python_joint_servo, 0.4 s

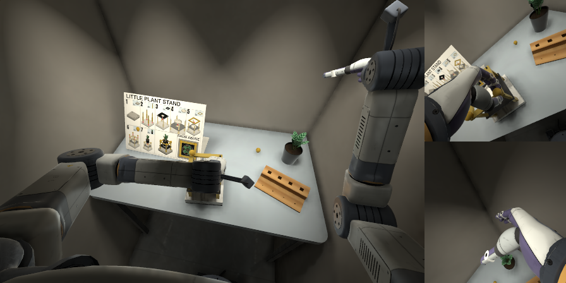R joints 47 13 -6 109 -5 -95 84, 678 -270 1321, 74 34 -57, 42 -91 0, 96, tips 15 -12 123, 21 106 124, 4 106 125, -13 107 122, -28 104 102. L joints 53 32 -83 124 19 -93 84, 442 54 1006, 0 0 -100, -100 2 0, 15, tips 16 -31 124, 25 -61 125, 7 -61 126, -10 -41 57, -21 -41 52. Torso joints 859. Base. Camera 127 15 1568, 65 13 -75, 19 -98 0
right.servo_j([0.812, 0.219, -0.106, 1.900, -0.090, -1.654, 1.470])
right.gripper.move(0.096)
right.move_thumb(0.015, -0.012, 0.123)
right.move_index(0.021, 0.106, 0.124)
right.move_middle(0.004, 0.106, 0.125)
right.move_ring(-0.013, 0.107, 0.122)
right.move_little(-0.028, 0.104, 0.102)
left.servo_j([0.918, 0.562, -1.449, 2.159, 0.333, -1.615, 1.469])
left.gripper.move(0.015)
left.move_thumb(0.016, -0.031, 0.124)
left.move_index(0.025, -0.061, 0.125)
left.move_middle(0.007, -0.061, 0.126)
left.move_ring(-0.010, -0.041, 0.057)
left.move_little(-0.021, -0.041, 0.052)
torso.move(0.859)
base.move(0.000, 0.000, 0.000)

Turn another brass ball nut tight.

right.servo_j([0.812, 0.219, -0.106, 1.901, -0.090, -1.654, 1.470])
left.servo_j([0.921, 0.559, -1.447, 2.160, 0.337, -1.620, 1.468])
left.gripper.move(0.000)
left.move_thumb(0.019, -0.060, 0.112)
left.move_index(0.022, -0.047, 0.120)
left.move_middle(0.005, -0.046, 0.119)
left.move_ring(-0.010, -0.042, 0.056)
left.move_little(-0.021, -0.042, 0.052)
